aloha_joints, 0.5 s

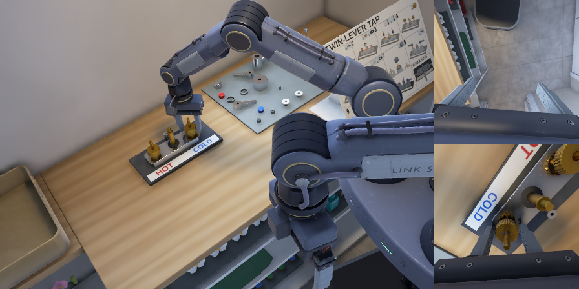R joints 24 49 -36 70 15 53 68, 446 -574 61, 0 0 -100, 86 -52 0, 47. L joints -27 17 -3 85 -17 87 27, 427 127 382, 0 0 -100, 0 100 0, 110. Torso joints 570. Base. Camera 591 428 974, -15 -69 -71, -93 35 -14
[-0.478, 0.295, -0.044, 1.477, -0.304, 1.525, 0.473, 1.00, 0.412, 0.857, -0.622, 1.214, 0.264, 0.922, 1.191, 0.43, 0.570, 0.000, 0.000, 0.000]

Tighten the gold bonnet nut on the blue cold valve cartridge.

[-0.478, 0.295, -0.044, 1.477, -0.304, 1.525, 0.473, 1.00, 0.537, 0.808, -0.374, 1.213, 0.021, 0.904, 0.236, 0.43, 0.570, 0.000, 0.000, 0.000]
